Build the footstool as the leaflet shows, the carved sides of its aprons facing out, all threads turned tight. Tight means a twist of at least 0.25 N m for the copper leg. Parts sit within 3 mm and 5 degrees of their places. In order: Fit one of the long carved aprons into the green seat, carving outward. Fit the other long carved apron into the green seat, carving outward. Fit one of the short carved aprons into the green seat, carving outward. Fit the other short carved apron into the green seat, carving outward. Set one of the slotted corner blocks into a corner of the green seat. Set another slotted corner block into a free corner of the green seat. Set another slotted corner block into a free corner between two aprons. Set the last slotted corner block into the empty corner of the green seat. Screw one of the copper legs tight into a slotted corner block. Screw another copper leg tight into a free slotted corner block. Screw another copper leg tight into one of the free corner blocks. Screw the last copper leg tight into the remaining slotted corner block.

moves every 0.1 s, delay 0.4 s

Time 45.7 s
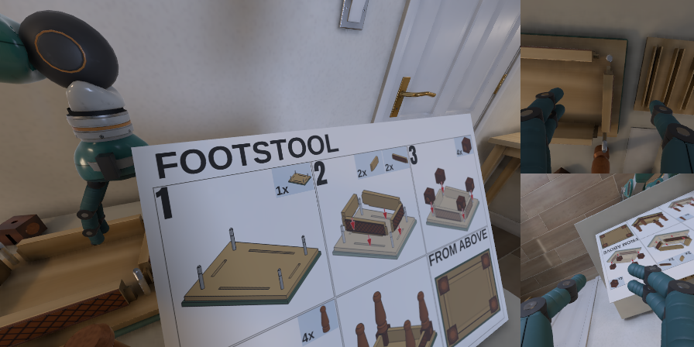C528 R575490290500600501400500500051t500465645i512533646m488533646e630448241 L449553307499600500593501538117t500568648i512434649m488433649e388482267 E500528

L496499501t500489500i500509500m500508500
L489498502500501500500t500488500i500512500m500512500
L476496504500502500500t500489500i500511500m500511500
L462493506500503500500t500492499i500511499m500511499
L450491508500504500500t500494500i500511500m500511500
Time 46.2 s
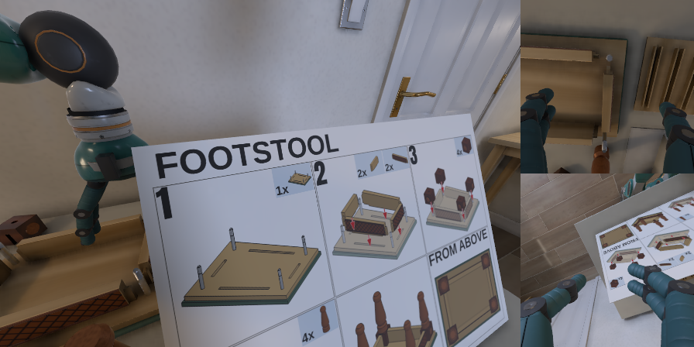C528 R575490290500600501400500500051t500465645i512533646m488533646e630448241 L449553307499600500593501538126t500575646i512427647m488427647e388482267 E500528

L444492509500505500500t500494500i500511500m500511500
L441493509500505500500t500494500i500512499m500512500
L440495509499505500500t500493499i500512495m500512495
L441498510499505500500t500492500i500512491m500512491e487489482
L441504510500506500500t500492499i500506493m500506493e490492485
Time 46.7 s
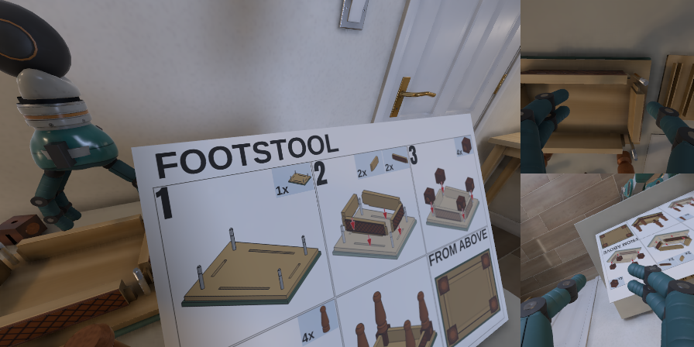C528 R575490290500600501400500500051t500465645i512533646m488533646e631448241 L431550310499600501594501533095t500558646i512446647m488446647e380478260 E500528

L441509510500506500500t500491496i500502495m500503495
L442514508500505500500t500491492i500500498
L445516508500505501500t500496498i500502499m500502499
L449518508500505501500t500497504i500505499m500504499
L459516507500504500500t500499498i500499500m500499500
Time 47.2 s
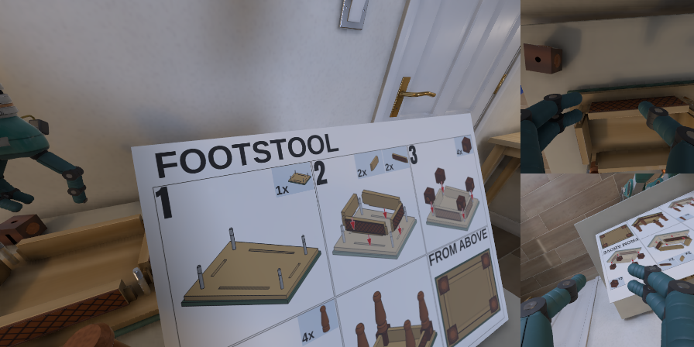C528 R575490290500600500400500500051t500465645i512533646m488533646e630448241 L399549315500600500597500523067t500547645i512463638m488463639e372472249 E500528

L472511504501503500500t500497497i500501500m500501500
L485505502t500493496i500503500m500503500
L494502501500501501500t500500496i500499500m500499500
hold
Lt500503498m500497500
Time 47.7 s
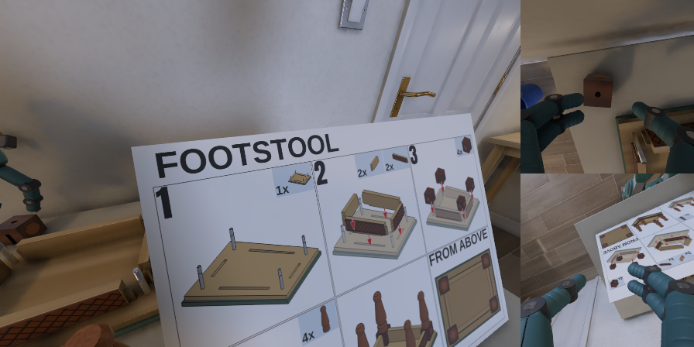C528 R575490290500600501400500500051t500465645i512533646m488533646e631448241 L373558319501600499599499515057t500539641i512465637m488465637e371476248 E500528

hold
L500502499
L500507498
L500512497
L500516498
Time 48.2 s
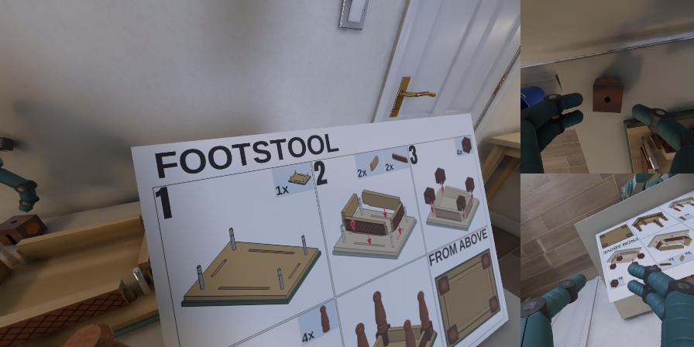C528 R575490290500600501400500500051t500465645i512533646m488533646e630448241 L370559319500600500599500514057t500538636i512464637m488464637e372477248 E500528

L500516499
L500514500
L500508500501500500500
L500504500
hold
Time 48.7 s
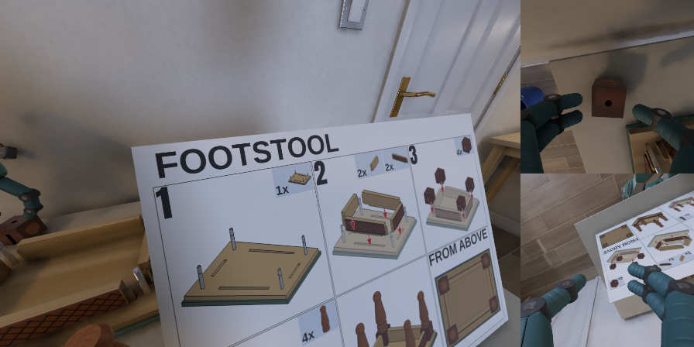C528 R575490290500600501400500500051t500465645i512533646m488533646e630448241 L370564318500600499599500514057t500538636i512464637m488463637e372479248 E500528

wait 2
Lt500495495i500504494m500505494
Lt500494494
Lt500495494i500504495m500504495
Lt500498497i500504498m500504498
Li500504499m500504499
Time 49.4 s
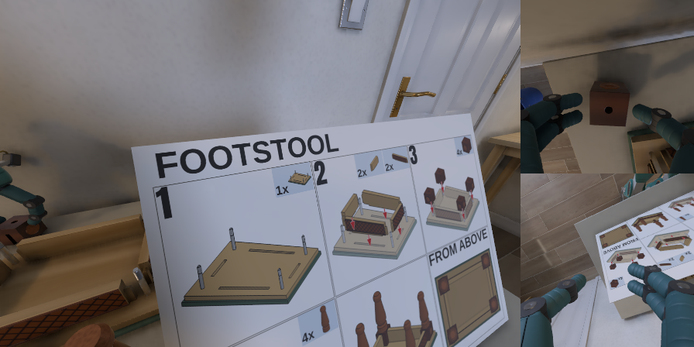C528 R575490290500600501400500500051t500465645i512533646m488533646e630448241 L370567318500600500599500514057t500538636i512464637m488463637e373482249 E500528

Lt500499500i500505500m500505500
Lt500498500i500505500m500505500
Lt500497500i500505500m500505500
Lt500493500i500505500m500505500
Lt500499500i500500501m500501500
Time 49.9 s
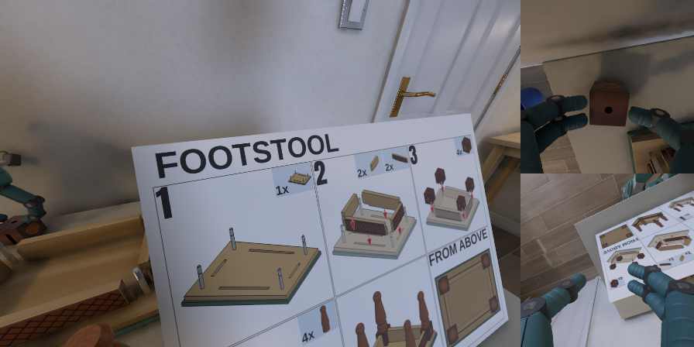C528 R575490290500600501400500500051t500465645i512533646m488533646e630448241 L370567318500600500599500514044t500532629i512471630m488471631e373482249 E500528

Lt500496499i500502499m500502499
Lt500495498i500503498m500504498
Li500503499
hold
Li500504499m500504499
Lt500494498
hold
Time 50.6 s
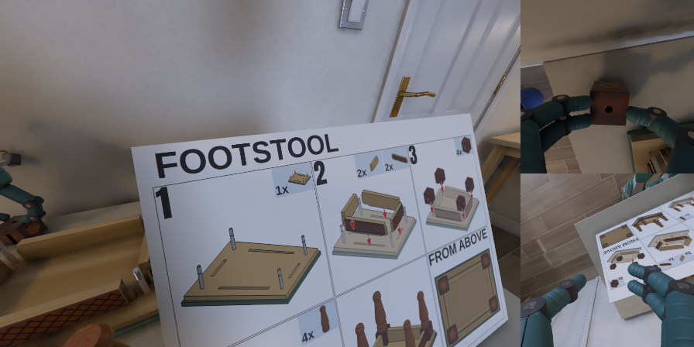C528 R575490290500600500400500500051t500465645i512533646m488533646e630448241 L370567318500600500599500514037t500530630i512475630m488475631e372481249 E500528

L501497500t500493497i500505498m500505498
L503490501
L507483503t500492497i500506498m500507498
L512483505
L517485505500497500500t500491497i500507498
L519488503500491500500
L520488500500480500500t500490496i500508497m500508497
L522488496500466500500
L521488493500456500500t500489495i500509496m500509496
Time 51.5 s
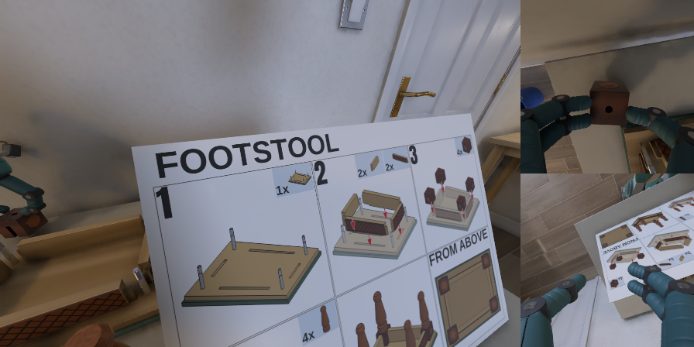C528 R575490290500600501400500500051t500465645i512533646m488533646e630448241 L373561319500600500599500514037t500529630i512475631m488475631e372479249 E500528

L519489491500453499500
L517490490500452499500t500488494i500510496m500510496
L517491490500451499500e497490496
L517490489500451500500t500486494i500511496m500511496
L517490488499452500500
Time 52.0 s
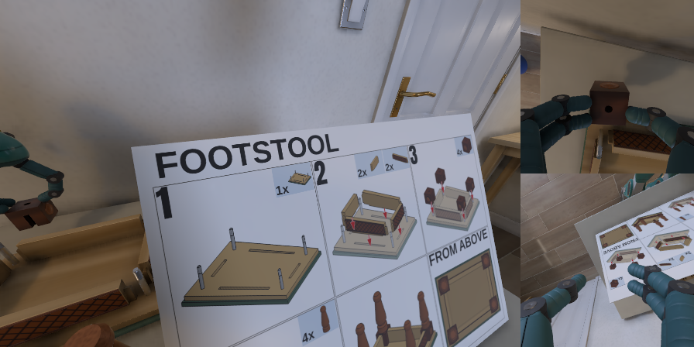C528 R575490290500600501400500500051t500465645i512533646m488533646e630448241 L384555318499600500582501557037t500529630i512475631m488475631e371475248 E500528

L517488483500454499500
L517487475500459499500t500485493i500512495m500512495
L513487472499469500500
L508490476499483500500t500484492i500513494m500513494
L503494485
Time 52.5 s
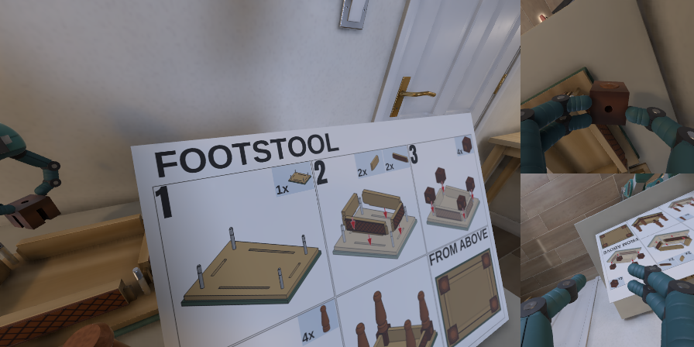C528 R575490290500600500400500500051t500465645i512533646m488533646e630448241 L393549313499600500507500600037t500529630i512475631m488475631e370470245 E500528

L501497494500499499500
Lt500482491i500514494m500514494
hold
hold
L495502498t500481490i500515493m500516493
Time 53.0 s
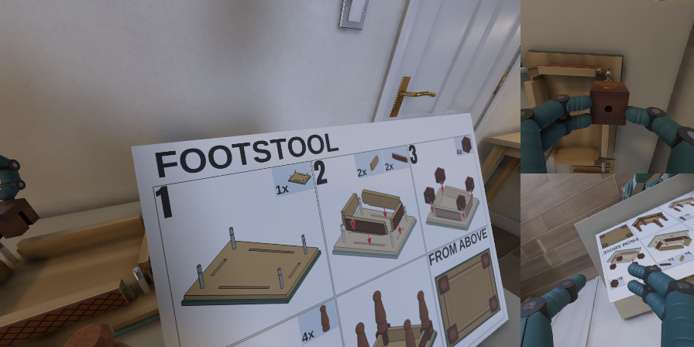C528 R575490290500600501400500500051t500465645i512533646m488533646e630448241 L399544301500600500462500593037t500529630i512475631m488475631e366465238 E500528

L489503496500500501500
L484504495t500480489i500516492
L484504495
L489506496t500479488i500517492m500517492
L495507498
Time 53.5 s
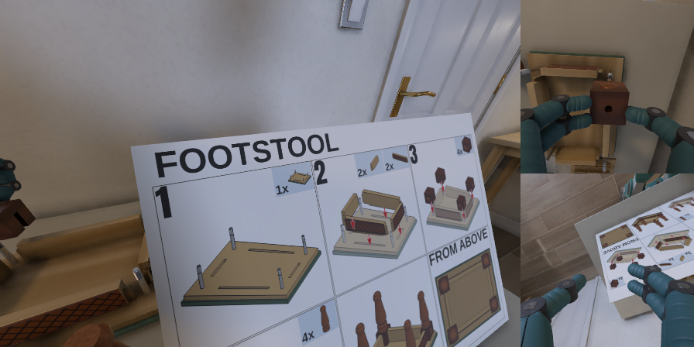C528 R575490290500600500400500500051t500465645i512533646m488533646e630448241 L398544300500600500462500593036t500529630i512475631m488475631e366464237 E500528

L499507500
L500506500
hold
hold
L500500500
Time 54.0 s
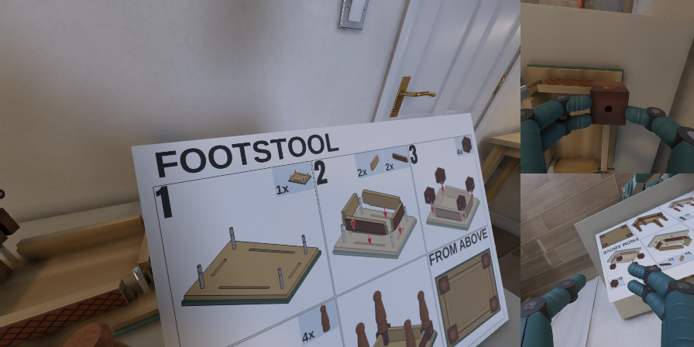C528 R575490290500600501400500500051t500465645i512533646m488533646e631448241 L393547298500600500462500593036t500529630i512475631m488475631e365464234 E500528

hold
L500501500
L500504500
L500508500
L500510500
L500510500
L500506500501500500500
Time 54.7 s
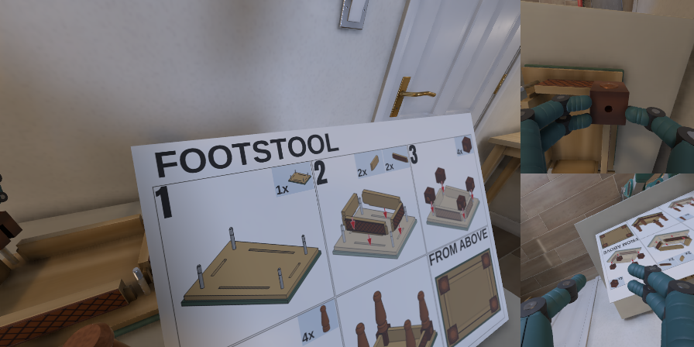C528 R575490290500600501400500500051t500465645i512533646m488533646e630448241 L393548298500600500462500593036t500529630i512475631m488475631e365465234 E500528

hold
hold
hold
L500504499
L500502499
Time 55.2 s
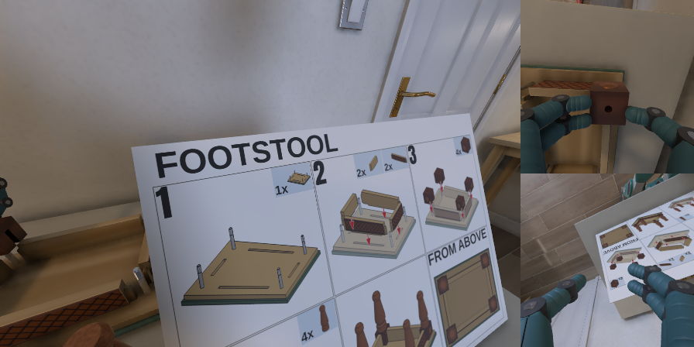C528 R575490290500600501400500500051t500465645i512533646m488533646e630448241 L392551298499600501462499593036t500529630i512475631m488475631e365466235 E500528

L501502500
hold
L501502501
L499500502
hold
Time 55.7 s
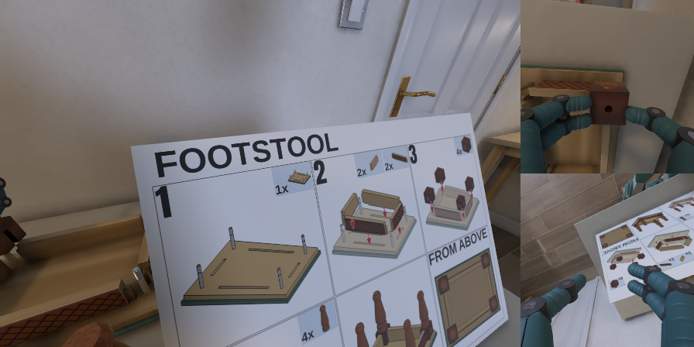C528 R575490290500600500400500500051t500465645i512533646m488533646e630448241 L393551298500600501462499593036t500529630i512475631m488475631e365466234 E500528

L499500500
L499500499t500478487m500517493
L499500498
L500500498
L501501498
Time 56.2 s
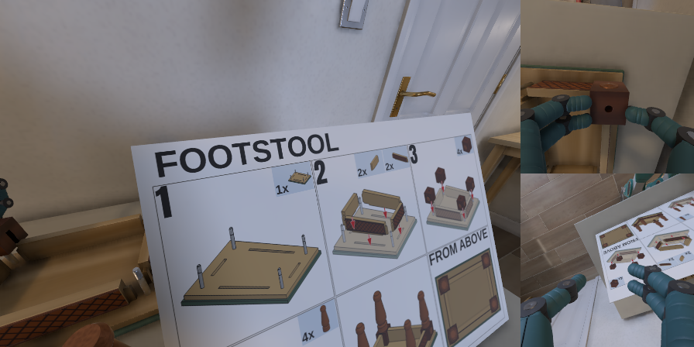C528 R575489290500600501400500500051t500465645i512533646m488533646e630448241 L393552298500600501462499593036t500529631i512475631m488475631e365466235 E500528

L500502500
L500503501
L500503500
hold
hold
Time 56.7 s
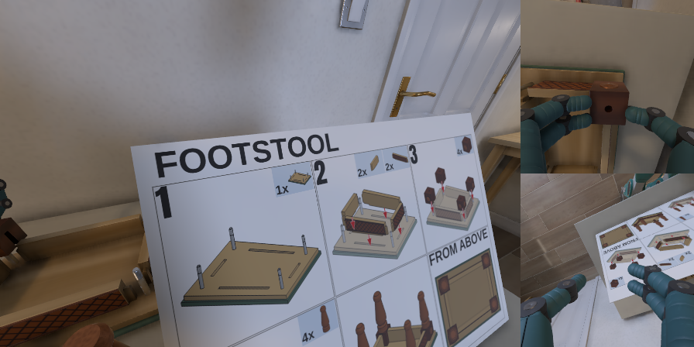C528 R575489290500600501400500500051t500465645i512533646m488533646e630448241 L393552298500600501462499593036t500529630i512475631m488475631e365466234 E500528

hold
L499506500
L499513500
L500517500
L500517500
L499514500
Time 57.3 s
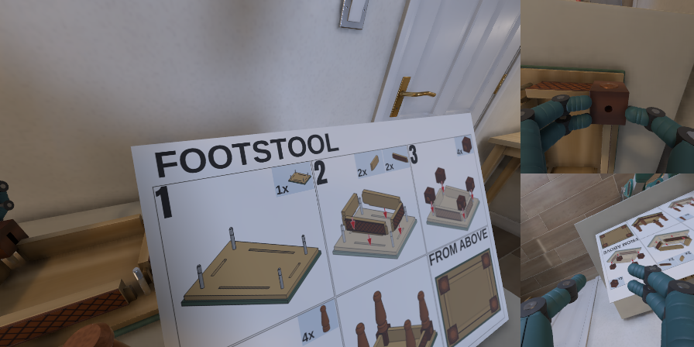C528 R575490290500600501400500500051t500465645i512533646m488533646e630448241 L393553298500600501462499593036t500529630i512475631m488475631e365466235 E500528

L499510500
hold
L500503500
hold
hold
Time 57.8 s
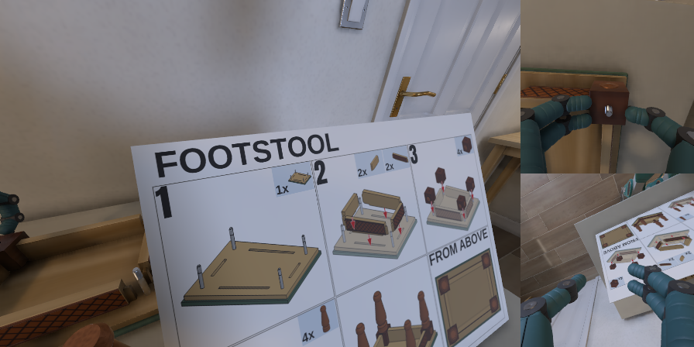C528 R575490290500600500400500500051t500465645i512533646m488533646e630448241 L393560298500600501462499593036t500529630i512475631m488475631e365470236 E500528

L500501499t500488494i500509497m500509497
L500500500t500500501i500501500m500501500
L500500500t500502500i500499500m500499500
Lt500503500i500497500m500497500
Lt500504499i500495500m500495500
Lt500505499i500493500m500492500
L500499500t500504500i500492502m500493502
L500493500t500505506i500489507m500492506
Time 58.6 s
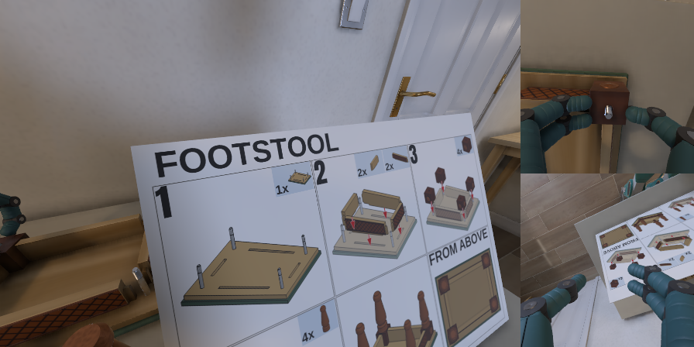C528 R575490290500600500400500500051t500465645i512533646m488533646e630448241 L392561298499600501462499593037t500529631i512475631m488475631e365471236 E500528

L500486500i500491508e500489499
L500475500500502500500i500496504
L501469500500505500500i500501500
L504474499499509500500
L508482496499514500500i500502500
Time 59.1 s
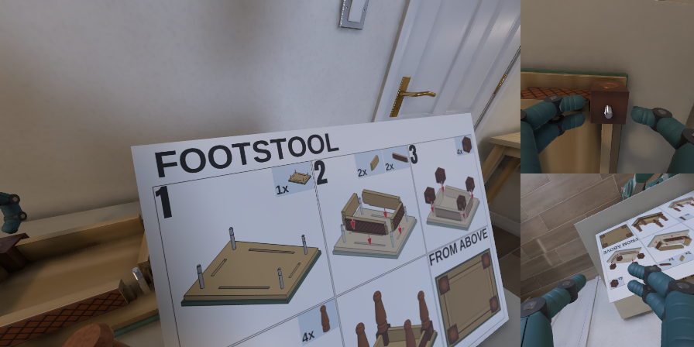C528 R575489290500600501400500500051t500465645i512533646m488533646e630448241 L392560298499600501462499593053t500536632i512465634m488466634e365470236 E500528

L521489490500524500500i500501500
L535492484500533500500
L546495480499539500500
L550497478499541500500
L548498479500540500500
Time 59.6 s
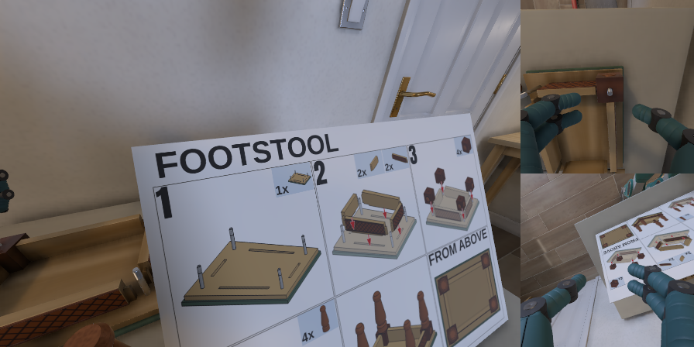C528 R575490290500600500400500500051t500465645i512533646m488533646e630448241 L394547297500600500475500597059t500538636i512462637m488463637e365464234 E500528

L543498481500535500500
L531498486500526500500
L520499491500516499500
L509500496499507499500
L503500499499502500500
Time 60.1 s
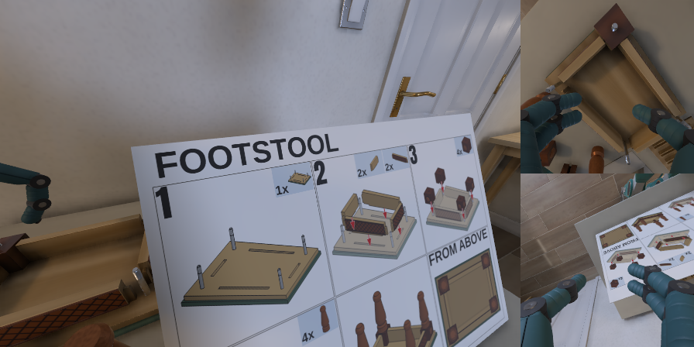C528 R575490290500600500400500500051t500465645i512533646m488533646e630448241 L417545287499600500543500590058t500538636i512463637m488463637e366465237 E500528

L500500500
hold
hold
B497497504
B493491511
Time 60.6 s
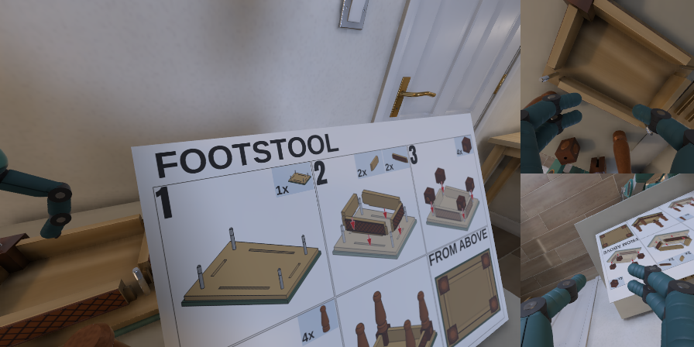C528 R575490290500600501400500500051t500465645i512533646m488533646e630448241 L427544283499600500566500575058t500538636i512463637m488463637e368467242 E500528

B489484518
B485478525
B482473532
B479470537
B477467540
B476464542
